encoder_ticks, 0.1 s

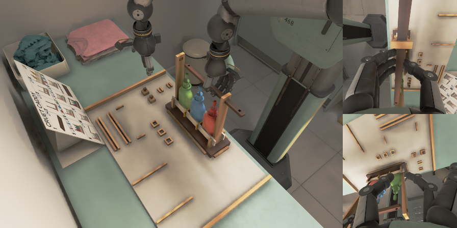R joints 121 44 -124 99 -75 19 -114, 547 -296 316, 0 1 -100, -24 -97 -1, 25, tips 0 -22 144, 23 102 129, 0 20 146, -23 103 129. L joints 122 -5 -111 103 -66 29 14, 408 -61 315, -2 11 -99, 100 -4 -3, 12, tips 0 15 144, 23 -15 146, 0 -15 146, -23 -15 146. Torso joints 844. Base. Camera 855 327 949, -33 -50 -80, -83 56 -1
3422,2547,643,3177,1194,2269,746,25,0,-22,144,23,102,129,0,20,146,-23,103,129,3439,1990,785,3218,1299,2381,2203,12,0,15,144,23,-15,146,0,-15,146,-23,-15,146,844,0,0,2048

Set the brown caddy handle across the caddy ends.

3422,2547,643,3177,1194,2269,746,25,0,-23,144,23,102,130,0,20,146,-23,102,129,3432,2016,792,3232,1310,2370,2212,0,0,-4,134,23,-5,142,0,-3,142,-23,-5,142,844,0,0,2048
